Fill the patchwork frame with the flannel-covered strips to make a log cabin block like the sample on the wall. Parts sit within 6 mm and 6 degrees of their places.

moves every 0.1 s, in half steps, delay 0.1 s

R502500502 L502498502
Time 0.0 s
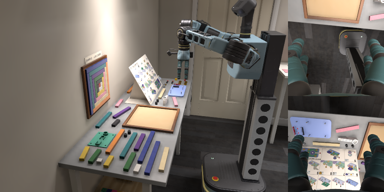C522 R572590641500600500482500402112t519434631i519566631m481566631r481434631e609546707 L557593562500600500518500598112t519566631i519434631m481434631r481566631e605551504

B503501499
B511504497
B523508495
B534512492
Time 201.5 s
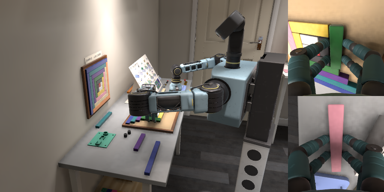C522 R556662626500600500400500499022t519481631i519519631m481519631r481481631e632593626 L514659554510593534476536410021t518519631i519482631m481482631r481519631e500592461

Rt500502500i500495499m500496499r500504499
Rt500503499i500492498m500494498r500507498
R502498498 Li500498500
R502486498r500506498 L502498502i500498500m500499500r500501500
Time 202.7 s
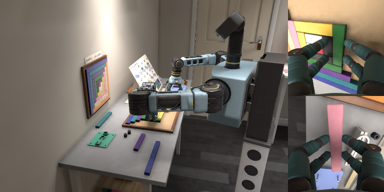C522 R552646614493600501400493505020t519482631i519518631m481518631r481482631e632589627 L514655555510593534476536410028t518522631i519478631m481478631r481522631e500592461

R452498350502518526500e437502497 L488454464492528503500e499474482
R450500348500518526500 L480474441489548506500e497480470
R450500348502518526500 L473488423487564508500
R453500352502518524500 L471496412485574509500
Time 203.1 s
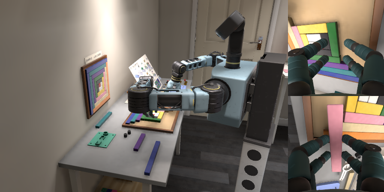C522 R543646588478598505404478516020t519482631i519518631m481518631r481482631e622589626 L512648548514595528458531415028t518522631i519478631m481478631r481522631e499587458

R457504363502516522500 L468498406486578511500
R468518396501512518500 L470500404486580513500
R480532432500508512500 L470500404489582516500
R492538467 L472500405489582518500e508488450
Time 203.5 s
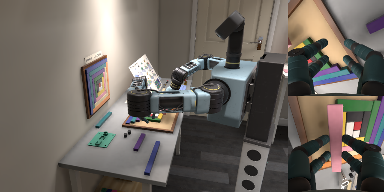C522 R536648567468594509409466524020t519482631i519518631m481518631r481482631e604592621 L506648532517598513422521441028t518522631i519478631m481478631r481522631e500587450

R500534486501500504500 L470498406491582518500
R501520496 L470498404493580519500
R502510500 L471500403495580519500
L474502407497576519500
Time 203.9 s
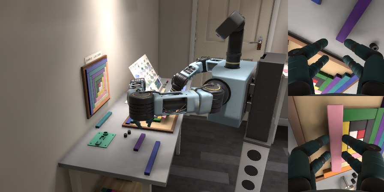C522 R535653564466593509410464524020t519482631i519518631m481518631r481482631e600595619 L501647515509600502402510484028t518522631i519478631m481478631r481522631e502585440

R502500500 L476506417499568516500
L482524440500550512500
L490542463499532508500
L497546482
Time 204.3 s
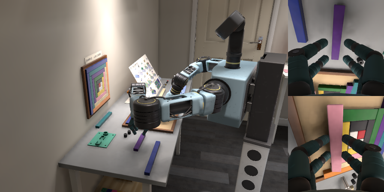C522 R535653564466593509410464524020t519482631i519518631m481518631r481482631e601595619 L497650502501600501402501522028t518522631i519478631m481478631r481522631e506586427

L501538492
L502520498
L502508500500500500500
hold
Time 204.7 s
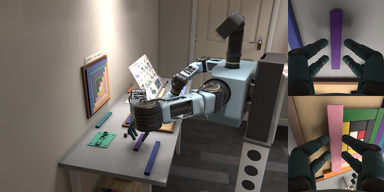C522 R535653564466593509410464524020t519482631i519518631m481518631r481482631e600595619 L496656500500600500403500526028t518522631i519478631m481478631r481522631e507588426

hold
hold
hold
R502500502 L502498502
hold
hold
R502498502
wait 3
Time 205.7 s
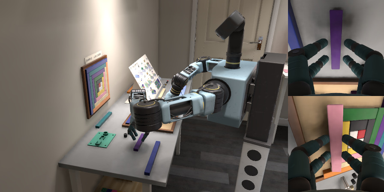C522 R535653564466593509410464524020t519482631i519518631m481518631r481482631e601595619 L496656501500600500403500526028t518522631i519478631m481478631r481522631e507588426

R502504500500502500500 L504510501
R502510498500504500500 L505522503
R502520500 L503530504e495502507
R502528502 L502530502
R503526506 L502520500
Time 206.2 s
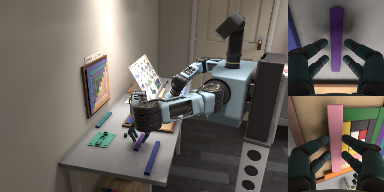C522 R535655564466593510410464526020t519482631i519518631m481518631r481482631e600596619 L497659501500600500403500526028t518522631i519478631m481478631r481522631e507589427

R501518508e505498503
Re502496502
hold
R502500502
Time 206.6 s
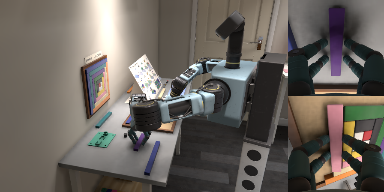C522 R535658565466593510410464526020t519482631i519518631m481518631r481482631e601597619 L497662501500600500403500526028t518522631i519478631m481478631r481522631e506589427

hold
hold
Ri500496498m500497499r500505498 Lt500496500i500505500m500504500r500495500
Rt500501500i500499500m500499500r500502500
Rt500499500i500501500m500501500r500499500 Lt500496500i500505500m500504500r500495500
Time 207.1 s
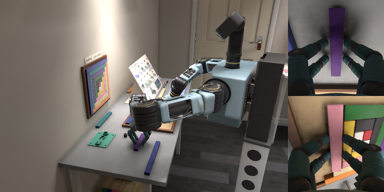C522 R535659566466593510410464526020t519482631i519518631m481519631r481482631e601597619 L497662501500600500403500526024t518520631i519480631m481479631r481520631e506589427

Rt500496500i500503500m500503500r500496500 Lt500496500i500504500m500504500r500496500
Rm500503500 Lt500499500i500502500m500501500r500498500
Rt500498500i500502500 Lt500496499i500507498m500506498r500493498
Ri500502500r500498500 L502498500
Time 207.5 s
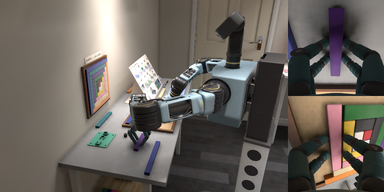C522 R535659566466593510410464526026t519478631i519521631m481521631r481479631e601597619 L497662501500600500403500526021t518518631i519481632m481481631r481518631e506589427

R498500500 L502488500i500507497
R494500501 L502472500r500494498
R494498501 L502442502
R494498501 L503418506500494498500i500506498
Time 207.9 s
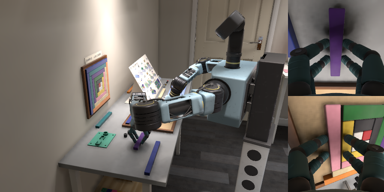C522 R534659566466593510410464526028t519478631i519522631m481522631r481478631e601597619 L496659501500600500403500526020t518518631i519482631m481482631r481517631e507588427

R498494500 L510422521499480496500
R502488502 L517442538499464492500
R504464501 L522468557498446488500
R505442507 L526486571499432484500
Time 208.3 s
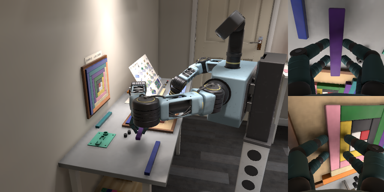C522 R533657566466593510410464526028t519478631i519522631m481522631r481478631e600597619 L498647505503600500401503512020t518518631i519482631m481482631r481517631e506585428

R505440528500500498500 L529496578503424481500e479496566
R503454554499500496500 L532500580505422481500
R504474593499500494500 L532500582507420483500
R503488625497500492500e578482527 L534500581509420482500
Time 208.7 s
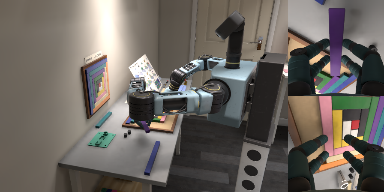C522 R534648572467594510410466526028t519478631i519522631m481522631r481478631e604593621 L503646519513599504406513468020t518518631i519482631m481482631r481517631e502585439

R503496648496500490500 L534500579511420484500
R502498656496500490500 L534498579514420485500
R502498656498500490500 L534498579514420487500
R502498656498498490500 L531500578516422489500
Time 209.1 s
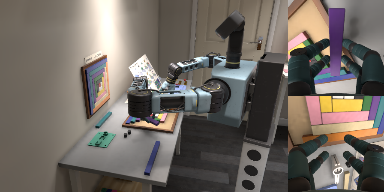C522 R534648597472596507408472526028t519478631i519522631m481522631r481478631e617590625 L508646533517597518434524429020t518518631i519482631m481482631r481517631e500586447

R502500656498498490500 L530502570517428491500e495504529
R502500656498498490500 L526508558515438493500e498502527
R502498656500500490500 L519524539511458496500
R502498654500500490500e473498496 L510540521508476499500
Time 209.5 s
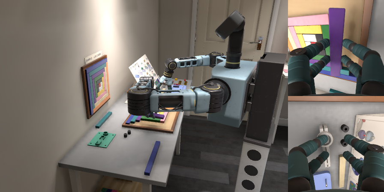C522 R534648625478598505406478526028t519478631i519522631m481522631r481478631e622590626 L513647546511594531469533411020t518518631i519482631m481482631r481517631e500587452

R501498648500500490500e460496493 L505540507
R503502635501500492500e450494492 L502526500
R503520601501500494500 L502512498
R501536567
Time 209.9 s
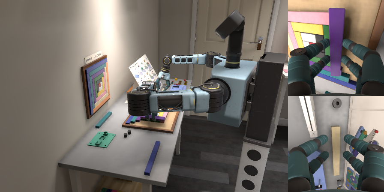C522 R534648650484599503405484526028t519478631i519522631m481522631r481478631e617590625 L514653548509593534475536410020t518518631i519482631m481482631r481517631e499589454

R499544533
R500542510
R500528500
hold
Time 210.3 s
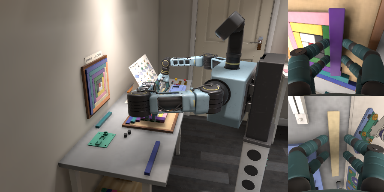C522 R534655657485599504405485526028t519478631i519522631m481522631r481478631e612592624 L514654548509593534475536410020t518518631i519482631m481482631r481517631e499590454

hold
hold
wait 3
R501496496 L499500496
hold
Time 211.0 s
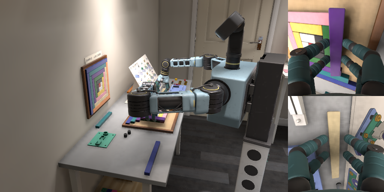C522 R534656657485599504405485526028t519478631i519522631m481522631r481478631e612593624 L514654548509593534475536410020t518518631i519482631m481482631r481517631e499590454

R501496496
hold
L502498498
hold
R502500498
R501510496500500498500 L502504498500498500500
R501520496 L501508496
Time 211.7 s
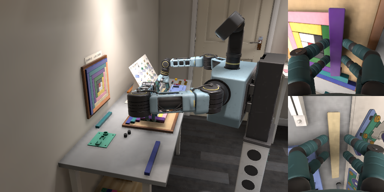C522 R534656657485599504405484526028t519478631i519522631m481522631r481478631e612593624 L514654548509593534475536410020t518518631i519482631m481482631r481517631e499590453

R500528498 L500518498
R502528498 L498526498
R502520498 L496524503
L495516505
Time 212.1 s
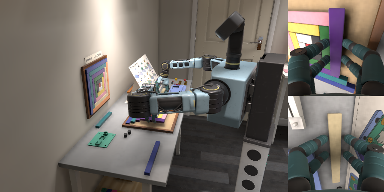C522 R534661656486599504404485526028t519478631i519522631m481522631r481478631e611595623 L513656547509594534476535410020t518518631i519482631m481482631r481517631e499591454

Lt500496498i500505499r500493497
L498502500
hold
hold
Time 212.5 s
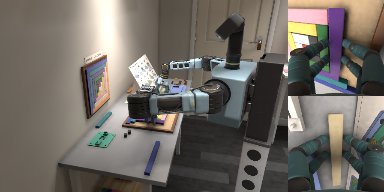C522 R534662656486599504404485526028t519478631i519522631m481522631r481478631e611595623 L513659548509593534476536410020t518517630i519482631m481481631r481517631e499592455

Rt500505500i500494500m500495500r500505500 Lt500498500i500505499m500504499r500496499
Lt500499500i500502500m500502500r500499500
Rt500505500i500494500m500495500r500505500 Lt500501500i500499500m500499500r500501500
Rt500501500i500497499m500498500r500502500 Lt500503500i500497500m500497500r500503500
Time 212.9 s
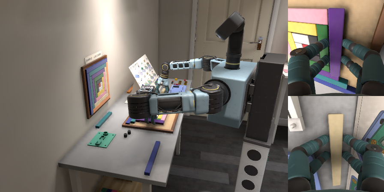C522 R534662656486599504404485526022t519481631i519519632m481519631r481481631e611595623 L513659548509593534476536410020t518518631i519481631m481481631r481517631e500592455

Rt500504499i500492497m500493498r500506498
Rt500504498
Ri500493497 Lt500501500i500498500r500502500
Ri500494498m500495498 L502500502t500501500r500502500
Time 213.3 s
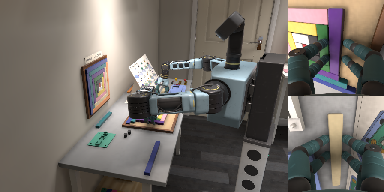C522 R534662656486599504404485526020t519482631i519518631m481518631r481482631e611595623 L513659548509593534476536410026t518521631i519479631m481478631r481520631e500592455

R502494498 L503500506t500501500
R502482498 L503500508
R502464498 L503498506r500501500
R501436494 L502496502
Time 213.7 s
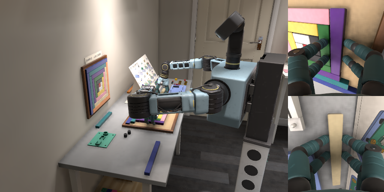C522 R534661656486599504404485526020t519482631i519518631m481518631r481482631e611595623 L513659549509593534476536410028t518522631i519477632m481478631r481522631e499592456

R501416484 L502488498
R503424455500500502500 L501462496e499480494
R505446420501500504500 L501436492498500500500e499468492
R507472383501500506500 L496422476490500502500
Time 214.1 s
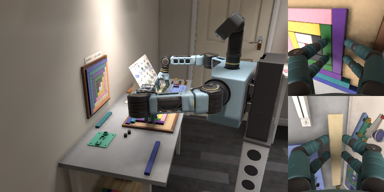C522 R534649654485599504405485526020t519482631i519518631m481518631r481482631e614591624 L513657550509593534476536410029t518522631i519477632m481478631r481522631e499591456

R509488359501500506500 L493428457479500506500
R508498344501500506500 L486450427463500510500
R507500341501500506500 L480474406451500512500
R507502339499500506500e498496500 L481490410453500512500
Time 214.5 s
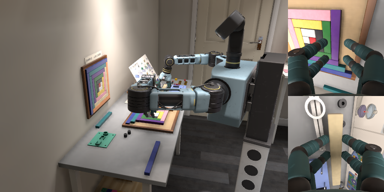C522 R535646632482598506405481526020t519482631i519518631m481518631r481482631e621589626 L512645543506597524475525406029t518522631i519477632m481478631r481522631e499584454

R507500339499500506500 L484496430463500510500e502474502
R507500337499500506500 L491498459477500506500e501482506
R507500339499500506500 L497500480
R507502339499500506500
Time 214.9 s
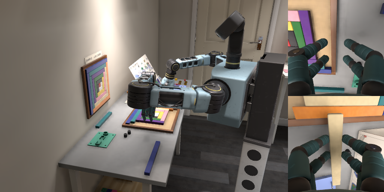C522 R536646605478597507406477526020t519482631i519518631m481518631r481482631e620588626 L509644530500600502475502403029t518522631i519477632m481478631r481522631e500580453

R507502339499500506500
R509500338501498506500
R508500342501498508500
R509504359
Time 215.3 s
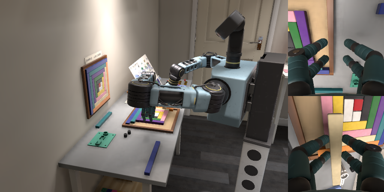C522 R537646577474596508407473526020t519482631i519518631m481518631r481482631e608589623 L508644529500600500475500403029t518522631i519477632m481478631r481522631e500579454

R507512383499500506500
R505530422
R503544457e470520481
R503540483
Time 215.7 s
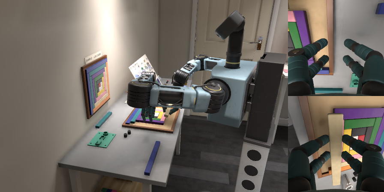C522 R538648556471595509408469525020t519482631i519518631m481518631r481482631e594592616 L508644529500600500475500403029t518522631i519477632m481478631r481522631e500579454

R503526495
hold
hold
hold
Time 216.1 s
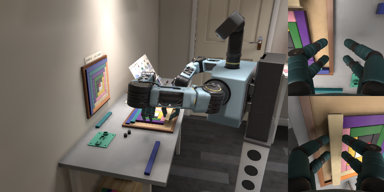C522 R538654554470595508408469525020t519482631i519518631m481518631r481482631e592594615 L508644529500600500475500403029t518522631i519477632m481478631r481522631e500580454

hold
hold
R502500502
hold
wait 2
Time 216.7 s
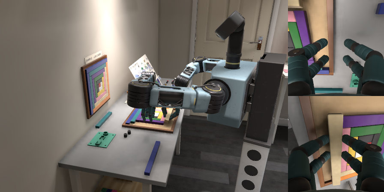C522 R538654554470595508408469525020t519482631i519518631m481518631r481482631e593594615 L508644529500600500475500403029t518522631i519477632m481478631r481522631e500580454

R502502500
R502508502
R502516502
R501522504
R501522506
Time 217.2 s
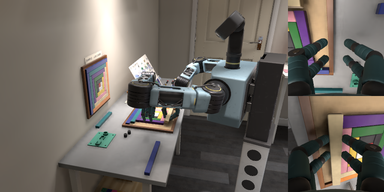C522 R538656554470595508408469525020t519482631i519518631m481518631r481482631e593595615 L508644529500600500475500403029t518522631i519477632m481478631r481522631e500580454

R501516508
R501508506
hold
hold
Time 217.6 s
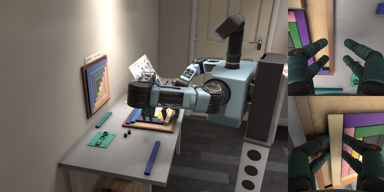C522 R538658555470595508408469525020t519482631i519518631m481518631r481482631e594596615 L508644529500600500475500403029t518522631i519477632m481478631r481522631e500580454

Rt500503499i500496499m500496499r500505498 L502498489
Rt500501500i500499500m500499500r500502500 L500498474
R498498500t500499500i500501500m500501500r500499500 L498498440
R496498501t500497500i500503500m500503500r500497500 L494500404
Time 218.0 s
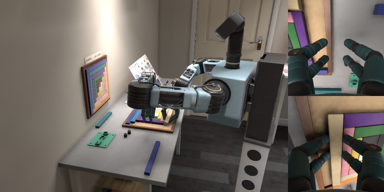C522 R538658556470595508408469525021t519481631i519518631m481518631r481481631e594596615 L508644526500600500475500403029t518522631i519477632m481478631r481522631e500580452

R494498501 L492500371
R494498501 L492500355
R498496500 L493500363e557510369
R502488500i500501500m500501500r500499500 L497500385
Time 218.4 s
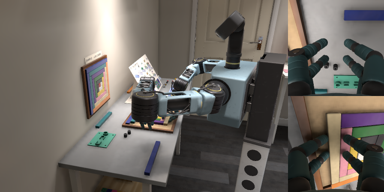C522 R536658556470595508408469525026t519478631i519521631m481521631r481478631e594596615 L507644505500600501475501403029t518522631i519477632m481478631r481522631e505582431

R506464501i500501500 L499498425
R511442502500500498500 L499498460
R529440505499500492500i500501500 L499498484
R554452509495500483500
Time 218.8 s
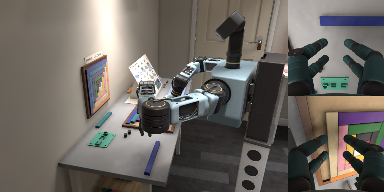C522 R537652556471595508408470525027t519478631i519522631m481522631r481478631e594594616 L506644492500600501475501403029t518522631i519477632m481478631r481522631e513583416

R589472513491500471500m500501500
R614486517489500461500t500499500e556486531
R614496517489500461500e553492524
R596500514492500467500
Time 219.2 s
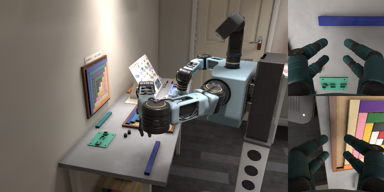C522 R553647558487599503404487526028t519478631i519522631m481522631r481477631e600591620 L506644492500600500475500403029t518522631i519477632m481478631r481522631e514584416

R561500510494500477500
R531500505
hold
hold
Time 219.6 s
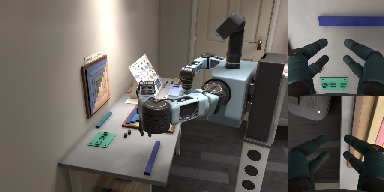C522 R563647560499600500404499526028t519477631i519522631m481522631r481477631e607591622 L506644492500600500475500403029t518522631i519477632m481478631r481522631e513584416

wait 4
L502500502
hold
hold
hold
L504498499
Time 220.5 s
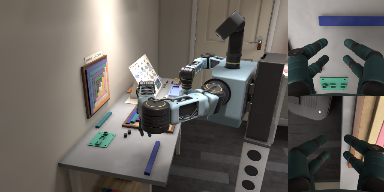C522 R563647560500600500404500526028t519477631i519522631m481522631r481477631e607591622 L506644492500600500475500403029t518522631i519477632m481478631r481522631e513584416

B502496501
B505490503
B508482506
B511475509
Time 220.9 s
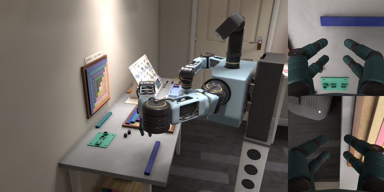C522 R563647562500600500403500526028t519477631i519522631m481522631r481477631e606591624 L506644494500600500475500403029t518522631i519477632m481478631r481522631e514584418

B514468511
B518462513
B521456515
B523451517
